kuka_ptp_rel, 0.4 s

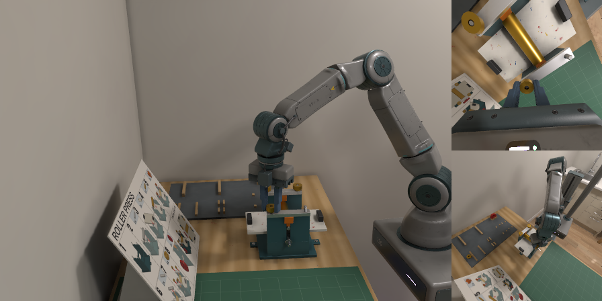R joints 40 26 58 99 156 -68 154, 538 32 162, 0 0 -100, -77 63 0, 26. Torso joints 402. Base. Camera 790 1139 753, -11 -93 -35, -99 14 -4

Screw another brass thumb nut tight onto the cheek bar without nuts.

PTP_REL {A1 -1.70, A2 -0.75, A3 -2.23, A4 -0.17, A5 0.81, A6 -0.10, A7 7.23}
GRIP(41.3)
